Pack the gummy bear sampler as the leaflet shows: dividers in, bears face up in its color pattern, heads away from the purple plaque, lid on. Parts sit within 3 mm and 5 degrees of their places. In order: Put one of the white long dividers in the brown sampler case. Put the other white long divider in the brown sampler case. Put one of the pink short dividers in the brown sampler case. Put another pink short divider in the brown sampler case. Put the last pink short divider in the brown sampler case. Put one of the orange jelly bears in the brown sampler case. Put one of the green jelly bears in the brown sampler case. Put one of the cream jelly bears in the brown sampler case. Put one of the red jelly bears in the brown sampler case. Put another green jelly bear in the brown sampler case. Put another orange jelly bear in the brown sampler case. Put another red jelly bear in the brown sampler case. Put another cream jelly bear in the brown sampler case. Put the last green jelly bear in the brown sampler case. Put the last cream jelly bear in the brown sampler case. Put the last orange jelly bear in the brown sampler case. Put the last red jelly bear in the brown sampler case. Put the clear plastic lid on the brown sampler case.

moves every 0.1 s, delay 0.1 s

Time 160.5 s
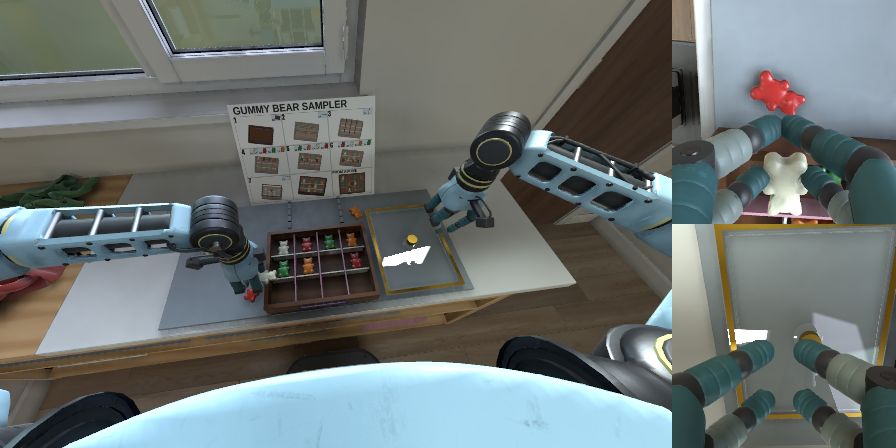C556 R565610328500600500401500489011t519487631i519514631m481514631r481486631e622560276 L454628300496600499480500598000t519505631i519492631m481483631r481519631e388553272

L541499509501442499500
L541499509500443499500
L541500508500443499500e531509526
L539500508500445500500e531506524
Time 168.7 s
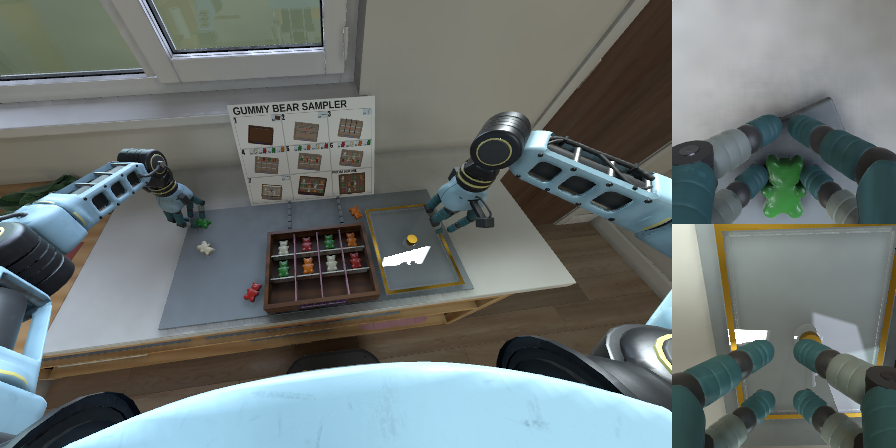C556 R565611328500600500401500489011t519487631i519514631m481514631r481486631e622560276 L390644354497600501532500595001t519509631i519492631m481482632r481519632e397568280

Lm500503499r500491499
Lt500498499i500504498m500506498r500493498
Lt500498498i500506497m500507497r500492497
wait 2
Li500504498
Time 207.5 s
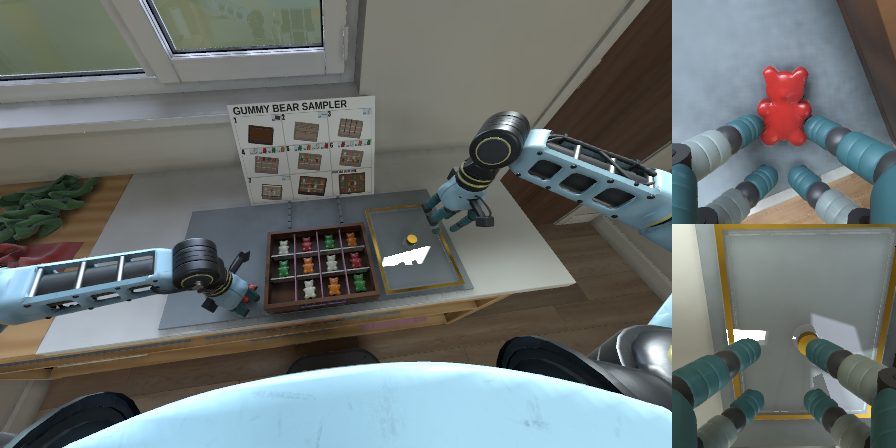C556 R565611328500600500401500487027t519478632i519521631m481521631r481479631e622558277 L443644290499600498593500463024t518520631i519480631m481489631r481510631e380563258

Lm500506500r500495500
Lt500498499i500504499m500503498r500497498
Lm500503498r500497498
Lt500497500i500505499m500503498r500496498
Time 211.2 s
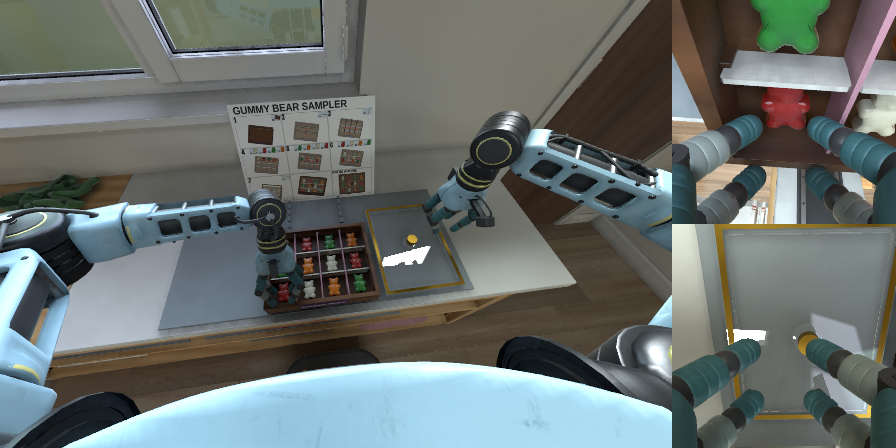C556 R565611328500600500401500487027t519478632i519521631m481521631r481479631e622558276 L470636292504587451599505516026t518522631i519479631m481480632r481524630e403568285

Li500497501r500500501
Lr500494501
Lt500505501i500496501r500492501
Lr500492501
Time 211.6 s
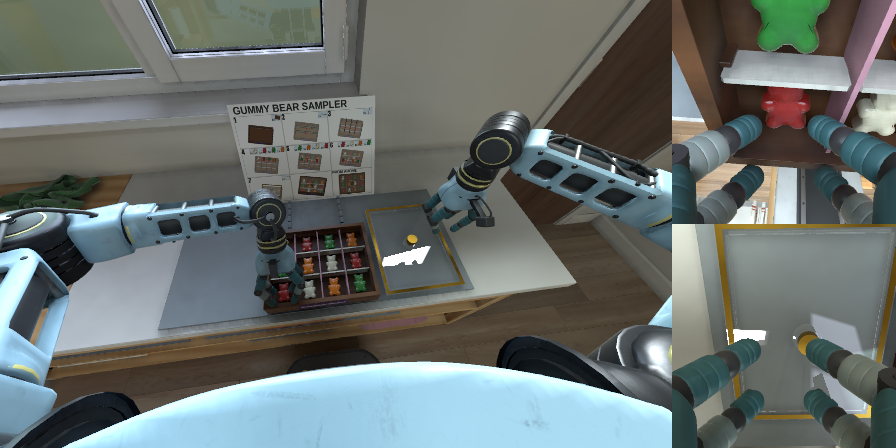C556 R565611328500600500401500487027t519478632i519521631m481521631r481479631e622558276 L470636293504587451599505516027t519522631i519479631m481479631r481527631e403568285

Lr500494501
R499500499500501500500i500501500m500501500r500499500 L500499499i500496501r500495500
R496505500498507499500 L500490498t500506501
R492513501495515499500t500498500i500502500m500502500r500498500 L499478499r500496499
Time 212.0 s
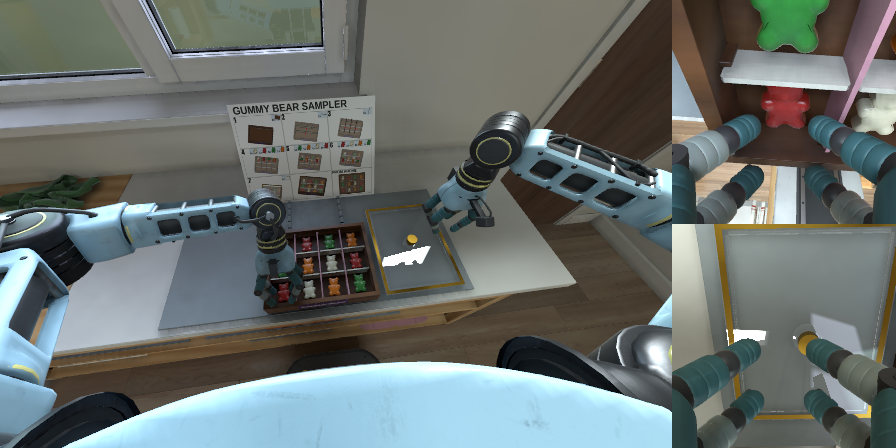C556 R565611328500600500401500488027t519478632i519521631m481521631r481479631e622558276 L470636293504587451598505517028t519522631i519478631m481479631r481521632e403568285

R486524502491527500500e488508520 L496461500r500500499
R481533503488538502500t500498500i500502500m500503500r500498500 L490448502502500500500t500498500i500502500r500502500
R478538503486545503500i500502500m500502500 L477443505506500500500t500495499i500503499
R477540503485546505500t500499500i500502500m500502500r500498500 L461446509510500501500t500494499
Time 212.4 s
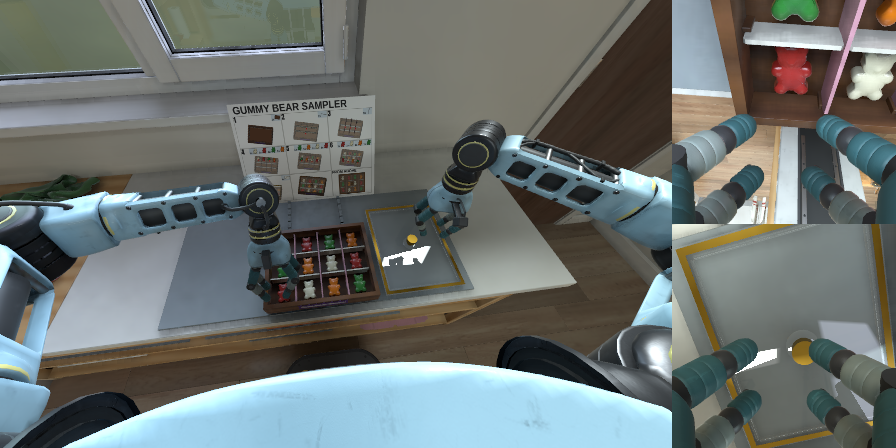C556 R562617329499600492401499511030t519477632i519523631m481523631r481477631e619560281 L469626293504588452598505517036t519527632i519475632m481479631r481519631e400563284

R481534502488540505500 L443459514515500502500
R485526501491531505500 L429473517519500502500
R491516500495520503500 L420485520521499502500e457484440
L416492521522499503500e461488434
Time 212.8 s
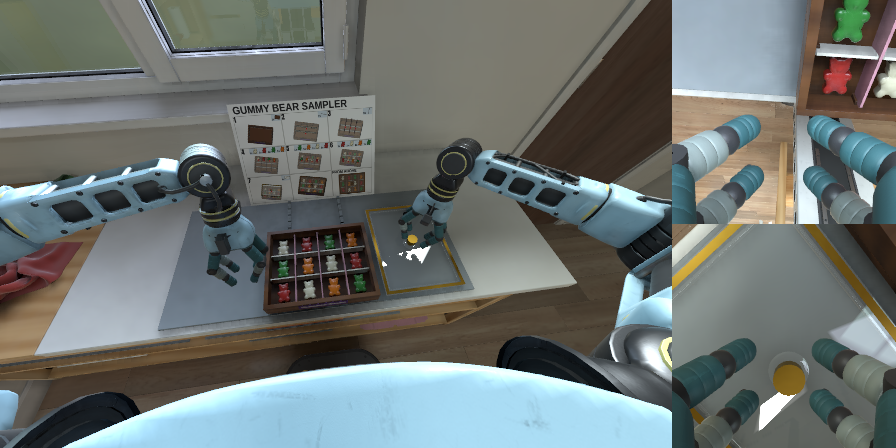C556 R555629329486597480417500556033t519476632i519525631m481525631r481475631e615565285 L452611298503595468598503518027t519521631i519478631m481479631r481521631e389555274

L417496521522500503500
L421498520521500503500
L435499516518500503500
L450500511514500503500
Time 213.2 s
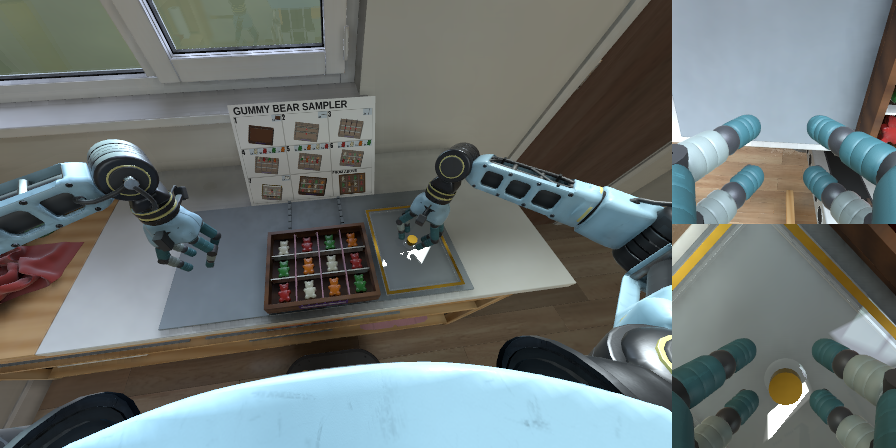C556 R554630330484597479421500561033t519476632i519525631m481525631r481475631e615566286 L427611305502599490598500519027t519521631i519478631m481479631r481521631e378553254

L469500507
hold
hold
hold
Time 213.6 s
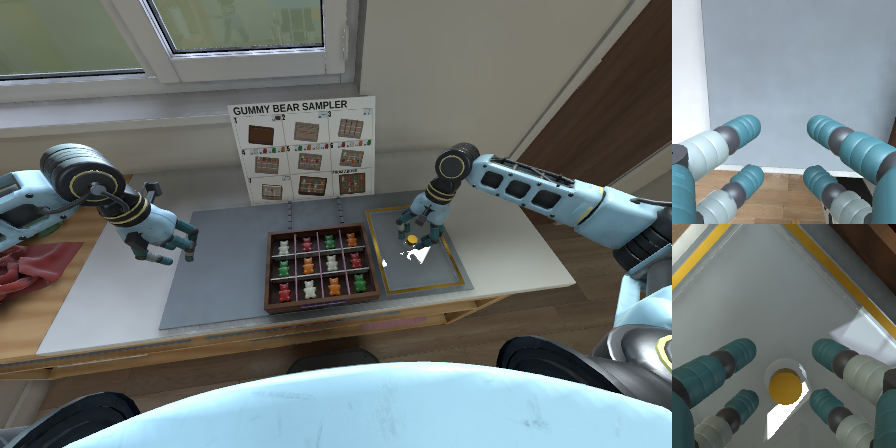C556 R554630330484597480421500561033t519476632i519525631m481525631r481475631e615566286 L417611308500600500598500519027t519521631i519478631m481479631r481521631e376553244

hold
hold
R500507499
R500514500
R500520500
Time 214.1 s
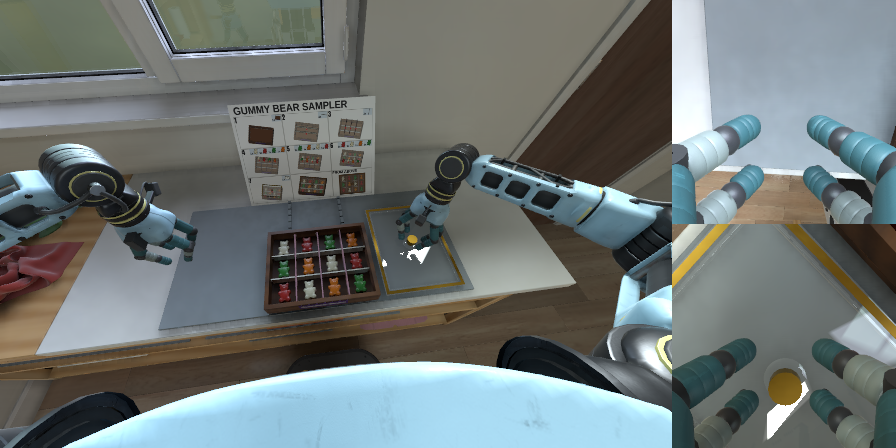C556 R554631330484597480421500561033t519476632i519525631m481525631r481475631e615566286 L417611308500600500598500519027t519521631i519478631m481479631r481521631e376553244

R500521500
R500518499
R500513499t500506500i500495500m500495500r500506500
R501508499
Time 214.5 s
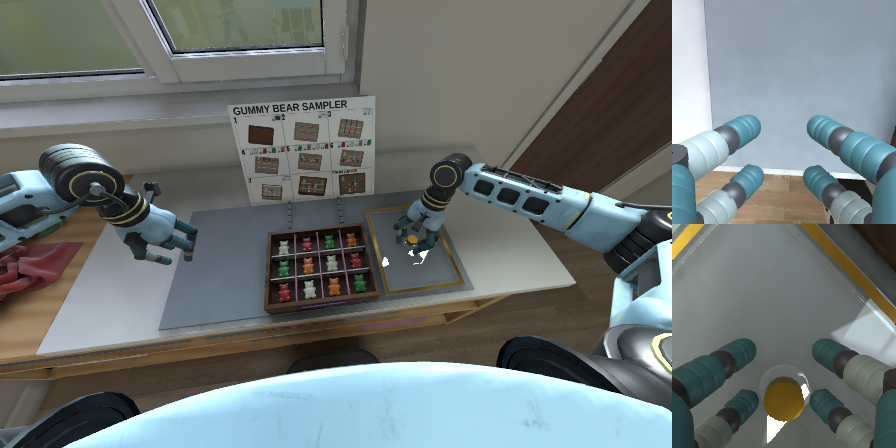C556 R554637330484597479421500561033t519476632i519525631m481525631r481475631e614569286 L417611308500600500598500519027t519521631i519478631m481479631r481521631e376553244

Rt500506500i500495500m500495500
R500502499t500506500i500494500m500494500r500506500
Rt500506500i500495500m500499500r500501500
Rt500506500i500495500
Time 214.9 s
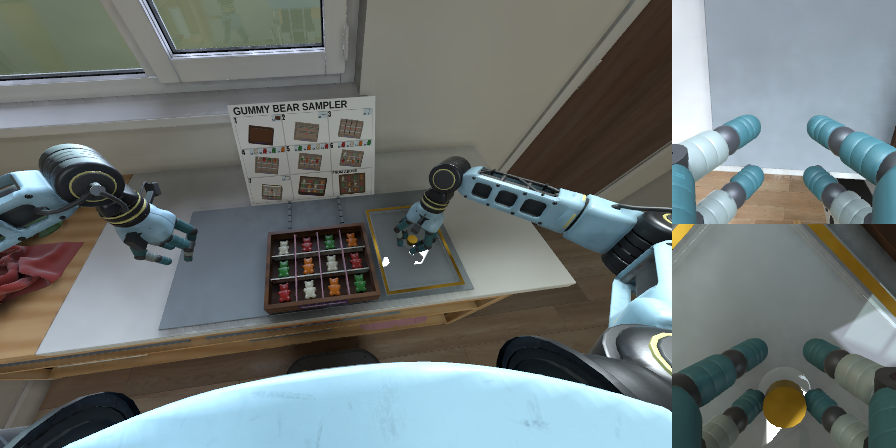C556 R554639330484597480421500561019t519484632i519518631m481520632r481480632e614569286 L417611308500600500598500519027t519521631i519478631m481479631r481521631e376553244

Rt500507499i500495500r500500499
Rt500506499i500495500
Rt500506500i500495500
Rt500505500i500495500
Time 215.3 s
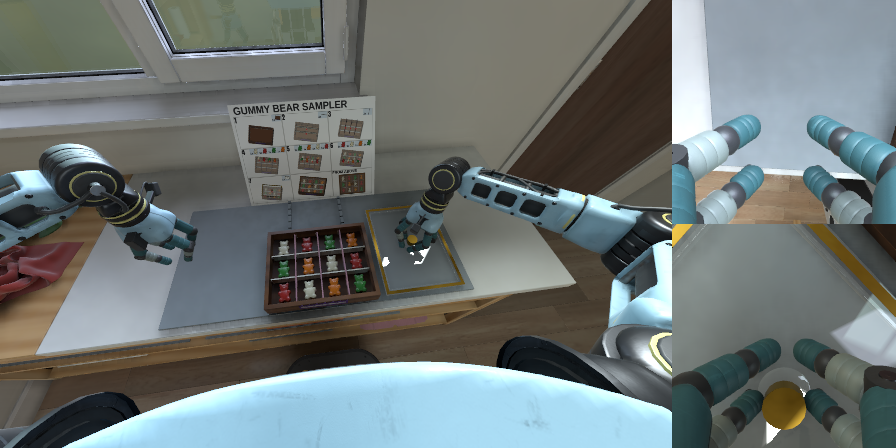C556 R554639330484597480421500561005t519491631i519513631m481521632r481479631e613569286 L417611308500600500598500519027t519521631i519478631m481479631r481521631e376553244

Ri500495500
Ri500495500
Rm500498500
Rt500506497i500492496m500490497r500509497
Rt500513493i500482490m500479492r500520493
Rt499519489i500473482m500469485r500530486
Rt499519488i500471480m500468483r500531484
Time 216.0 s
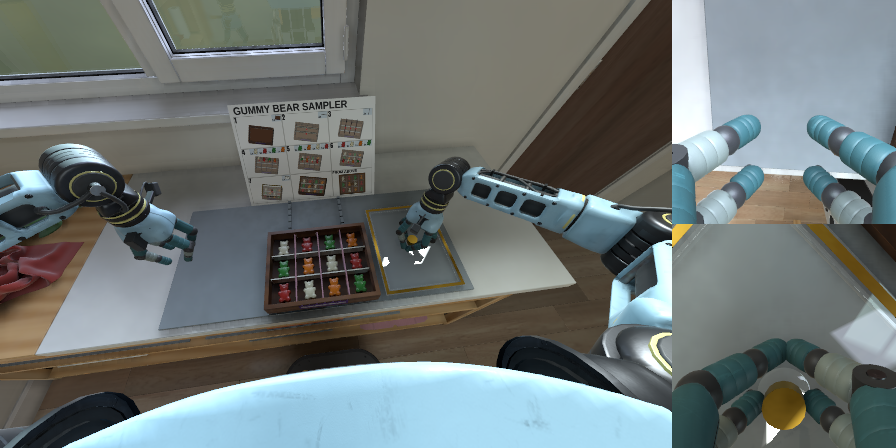C556 R554639330484597480421500561000t519496630i519507631m481519631r481481631e613569286 L417611308500600500598500519027t519521631i519478631m481479631r481521631e376553244

Ri500472481
R501498499r500530485
R501490499t500518489
R500480499500499500500
R497469499500497500500
R492463497500494500500
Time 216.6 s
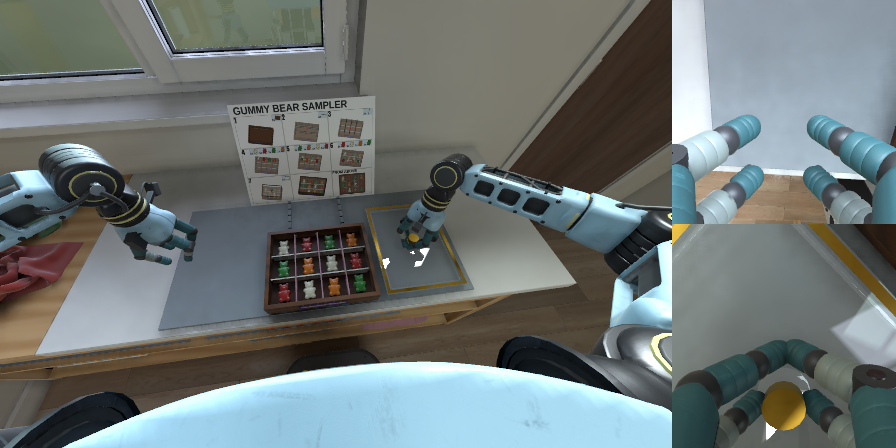C556 R554636330484597479420500560000t518497630i519507631m481518631r481481631e614569286 L417611308500600500598500519027t519521631i519478631m481479631r481521631e376553243

R484461495500489500500
R476462492500482500500
R465470490500474500500
R457478487500468500500m500469484
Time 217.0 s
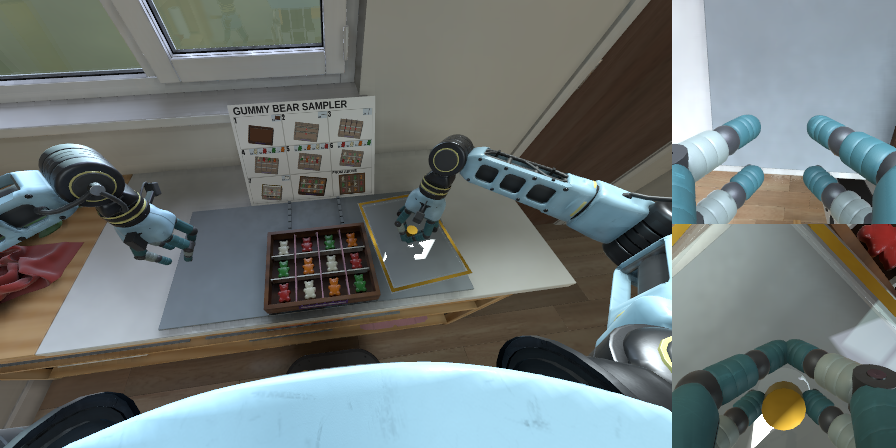C556 R550626329486597478415500552000t518497630i519507631m481518631r481481631e613566288 L417611308500600500598500519027t519521631i519478631m481479631r481521631e376553244

R450487485500463500500
R447493484500460500500e458504535
R445496484500459500500
R445498483500459500500
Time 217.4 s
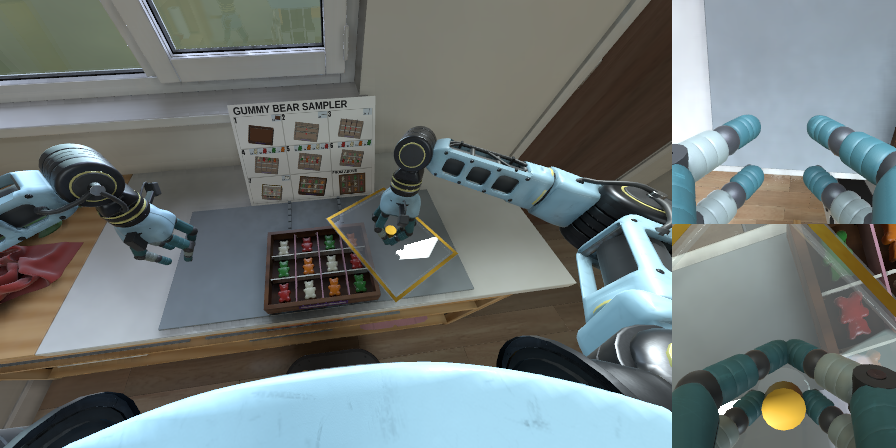C556 R536621325495597475402500518000t518497630i519507631m481518631r481481631e603568297 L417611308500600500598500519027t519521631i519478631m481479631r481521631e376553243

R445498483500459500500 L500499498
R445498482500459500500
R445499482501458501500
R445499482501458501500e441498518
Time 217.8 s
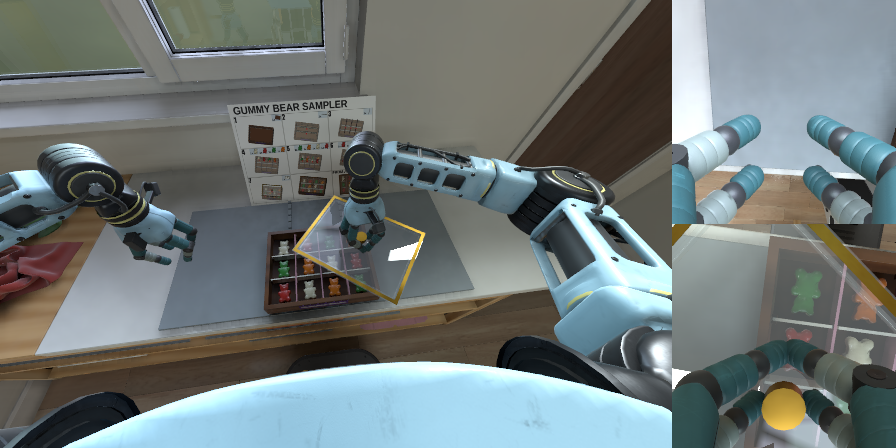C556 R517620319509596475405500467000t518497630i519507631m481518631r481481631e587569307 L417611308500600500598500519027t519521631i519478631m481479631r481521631e376552243

R446503482501459501500e440488516
R449507484500461500500e442489511
R460514487500470500500e452493506
R473518491500479501500e468502501
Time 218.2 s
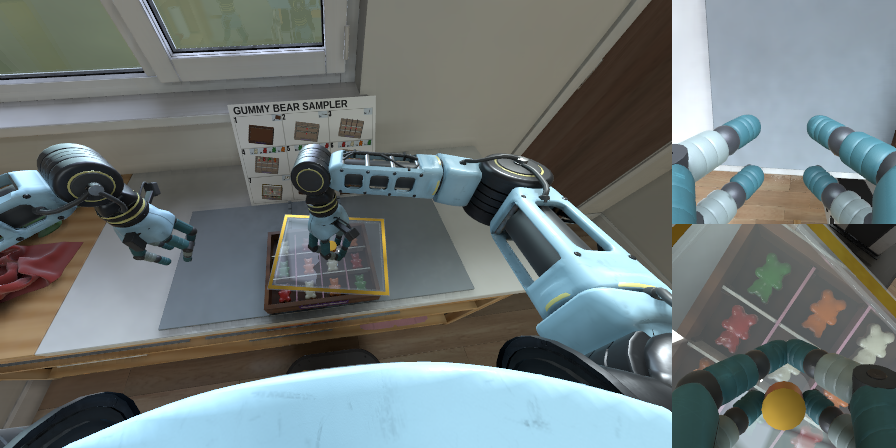C556 R501622314519596481429500430000t518497630i519507631m481518631r481481631e568567312 L417611308500600500598500519027t519521631i519478631m481479631r481521631e376552243

R486515494
R495508497501495501500
R499503498501498501500
R500500499
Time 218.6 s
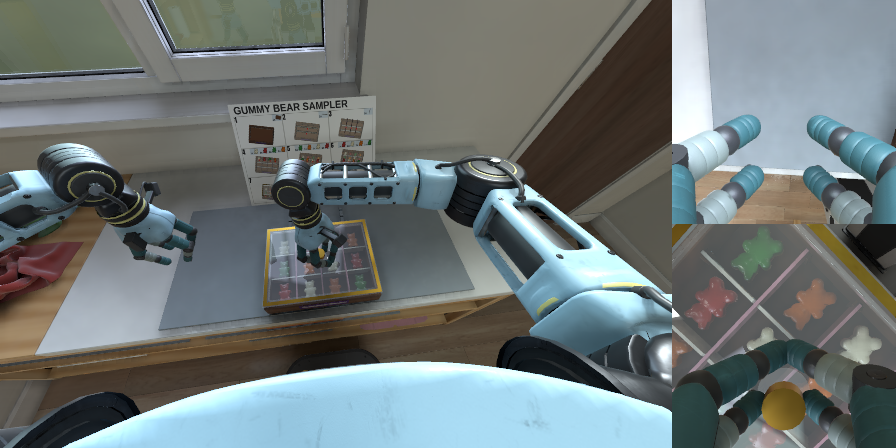C556 R495626312521596484439500421000t518497630i519507631m481518631r481481631e560568312 L417611308500600500598500519027t519521631i519478631m481479631r481521631e376552243

hold
hold
hold
R502500500
R503502500
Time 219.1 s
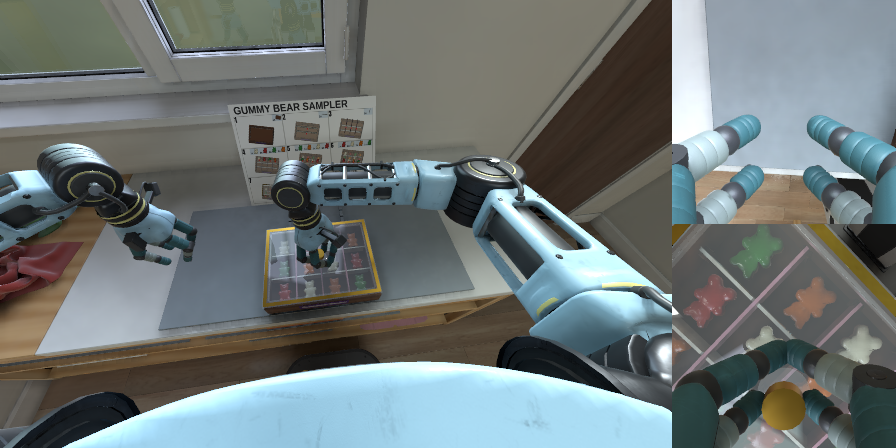C556 R495627312521597484439500421000t518497630i519507631m481518631r481481631e560568312 L417611308500600500598500519027t519521631i519478631m481479631r481521631e376552243

R503504500
R502504499
R501504499
R501503499
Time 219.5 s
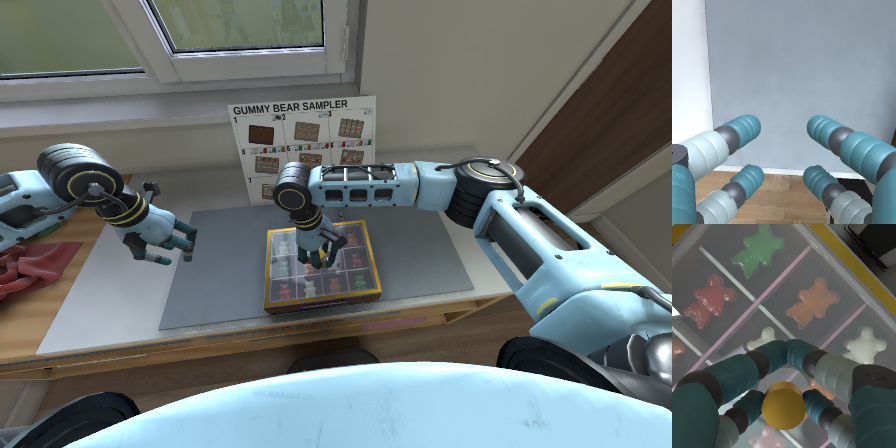C556 R496628313521597484439500421000t518497630i519507631m481518631r481481631e560568312 L417611308500600500598500519027t519521631i519478631m481479631r481521631e376552243

R501504499
R501504499
R501504499
hold
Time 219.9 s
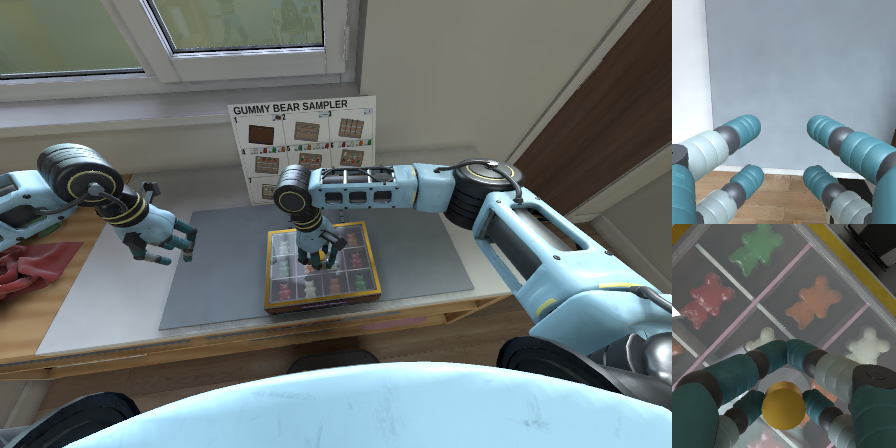C556 R495630313521597484439500421000t518497630i519507631m481518631r481481631e560569312 L417611308500600500598500519027t519521631i519478631m481479631r481521631e376552243

R501501499
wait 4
R502500499
hold
hold
hold
Rt500509494i500482488m500477489r500522490
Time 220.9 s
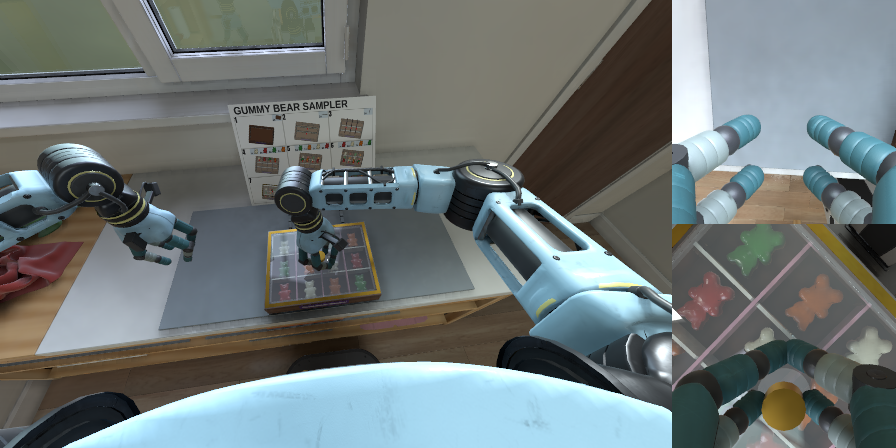C556 R496630313520597484439500421000t518497630i519507631m481518631r481481631e560569312 L417611308500600500598500519027t519521631i519478631m481479631r481521631e376552243

R502499499t500492500i500502498m500493497r500507498
Rt500480501i500516500m500505500r500496500
Rt500480501i500518501m500506500r500494500
Rt500486501i500516502m500506500r500494500
hold
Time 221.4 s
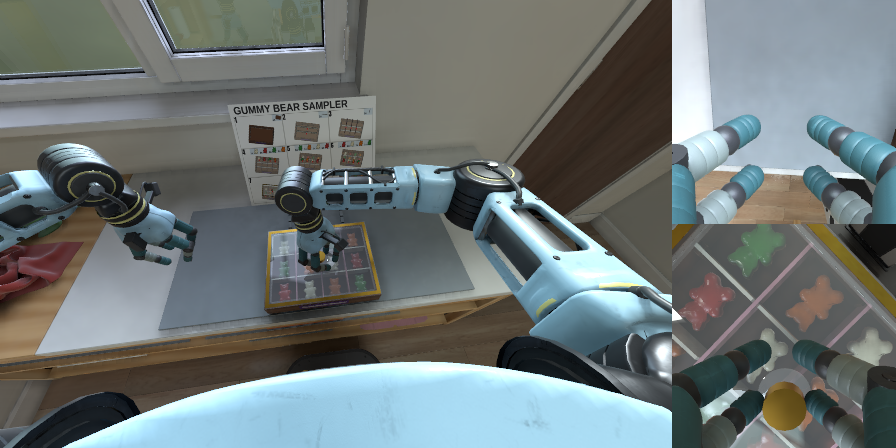C556 R496630313520597484439500421020t518481631i519517630m481522631r481478631e560569312 L417611308500600500598500519027t519521631i519478631m481479631r481521631e376553243

Rm500501500r500499500
R501498499
R501490499
R502478500
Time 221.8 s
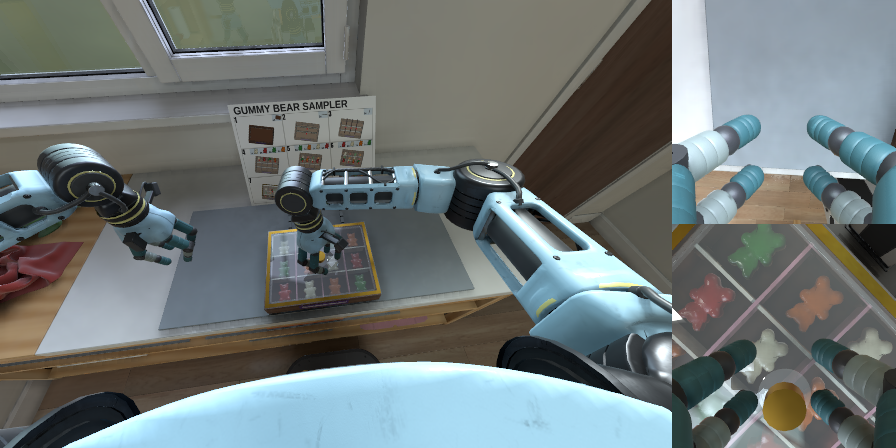C556 R496630313520597484439500421033t518476631i519524631m481525631r481475631e560569312 L417611308500600500598500519027t519521631i519478631m481479631r481521631e376553243

R508463501501500501500
R516452502e518471505
R534453506502500503500e537465503
R552460510503500504500e555469497
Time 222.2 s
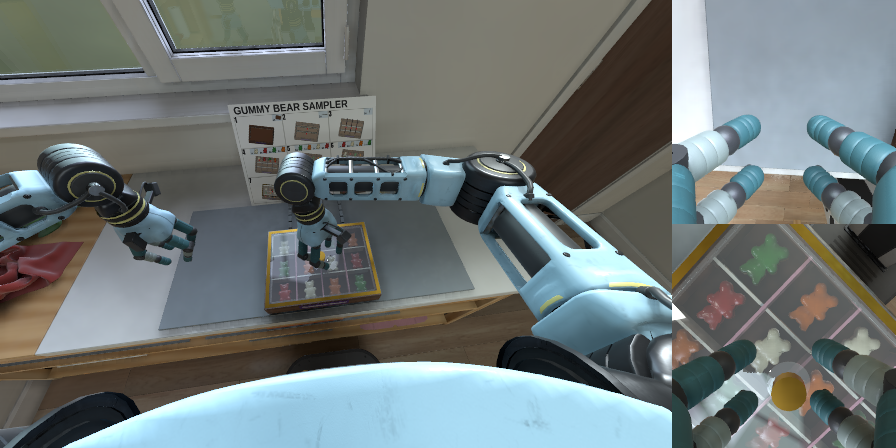C556 R498621313520597485439500421033t518476631i519525631m481525631r481475631e563565313 L417611308500600500598500519027t519521631i519478631m481479631r481521631e376553243

R568474513504500505500e573480487
R579486515505501506500e582487476
R584494515505500506500
R586498516505500506500
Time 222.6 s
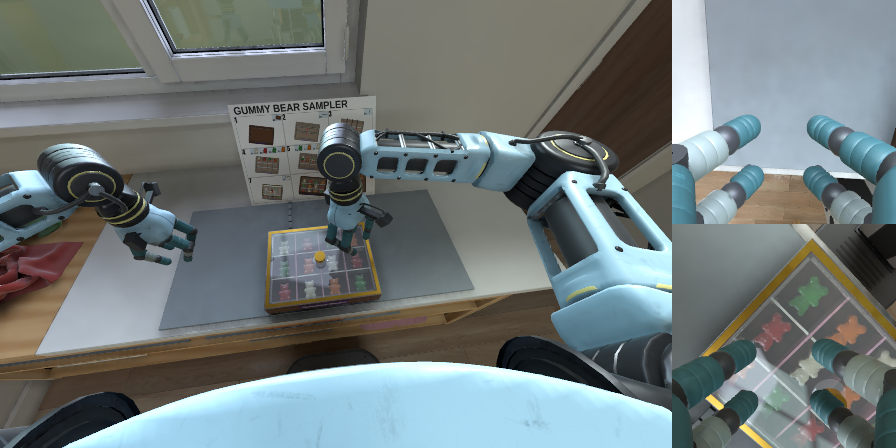C556 R515611317514598489439500421033t518476631i519525631m481525631r481475631e583557310 L417611308500600500598500519027t519521631i519478631m481479631r481521631e376553243

R587499516505500506500
R587500516505500506500
R583500515505500506500
R577500513504500505500
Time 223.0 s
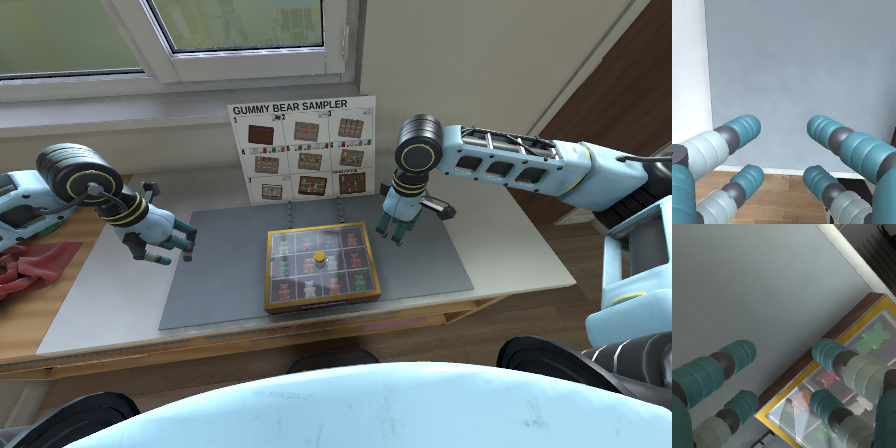C556 R541610323506600495439500421033t518476631i519525631m481525631r481475631e608556295 L417611308500600500598500519027t519521631i519478631m481479631r481521631e376553243

R563499511504500504500
R548500508503500503500
R529500505
R515500502
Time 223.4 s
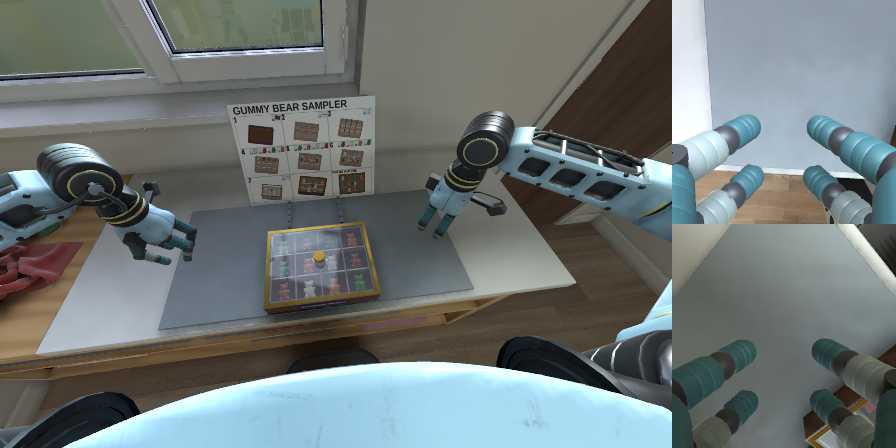C556 R562611327500600499439499421033t518476631i519525631m481525631r481475631e621555279 L416610308500600500598500519027t519521631i519478631m481479631r481521631e376553243

hold
hold
R501499499
hold
hold
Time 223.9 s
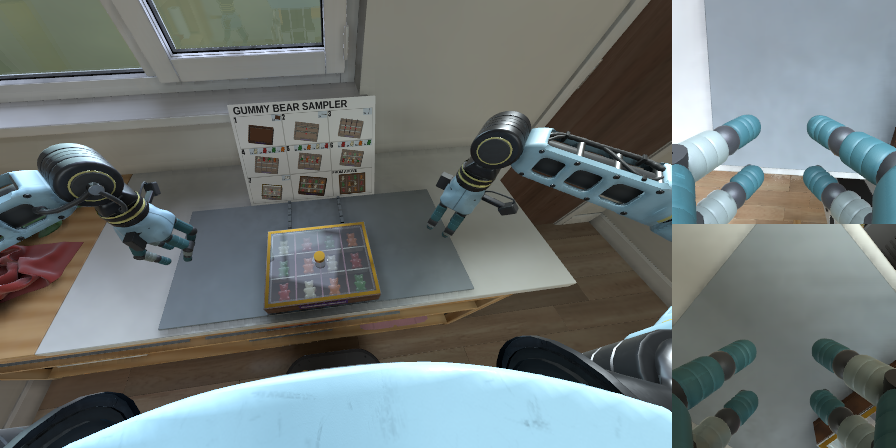C556 R566611328500600500439500421033t518476631i519525631m481525631r481475631e622554276 L416611308500600500598500519027t519521631i519478631m481479631r481521631e376553243

hold
hold
R499499499
hold
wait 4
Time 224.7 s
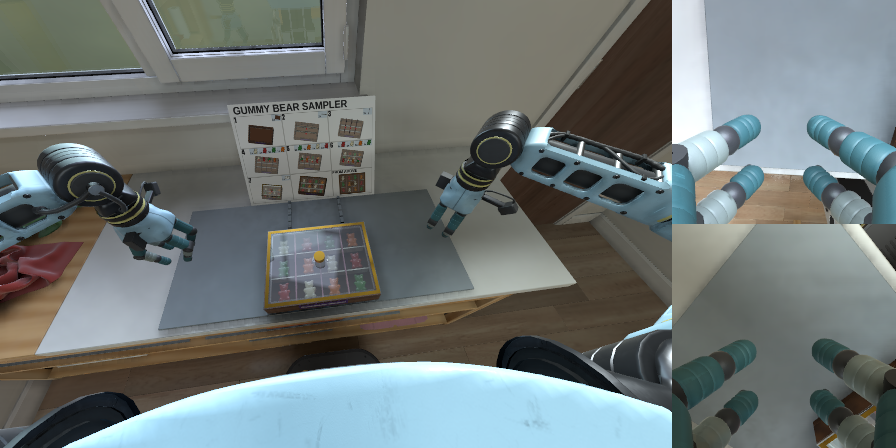C556 R565610328500600500439500421033t518476631i519525631m481525631r481475631e622554276 L416611308500600500598500519027t519521631i519478631m481479631r481521631e376553243

hold
hold
hold
hold
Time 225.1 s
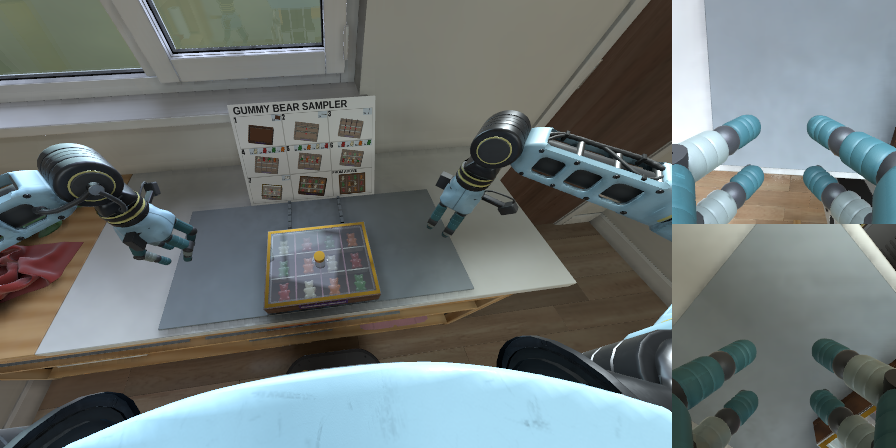C556 R565610328500600500439500421033t518476631i519525631m481525631r481475631e622554276 L416611308500600500598500519027t519521631i519478631m481479631r481521631e376553243

done
